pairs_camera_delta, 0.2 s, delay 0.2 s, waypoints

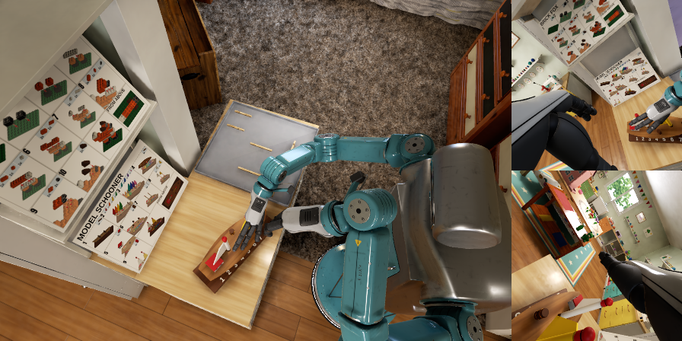R -30 181 1074, -35 50 79, -31 74 -60, 27, tips 55 104 74, 26 139 102, 4 153 102. L 91 136 722, 1 47 88, 100 6 -4, 96, tips 15 12 123, 21 -106 124, 4 -106 125. Base. Camera 1273, 0 -47 -88

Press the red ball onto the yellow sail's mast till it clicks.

R: position x=+0 y=+16 z=+20 rotation rx=-13.0 ry=+3.2 rz=-10.1 grip=+1 thumb thumb_x=+0 thumb_y=-1 thumb_z=+1 index index_x=+0 index_y=+5 index_z=-6 middle middle_x=+0 middle_y=+0 middle_z=+0 | L: position x=+1 y=-1 z=-1 rotation rx=-0.1 ry=-0.1 rz=+0.1 | base forward=+0 left=+0 turn_left=+0.0
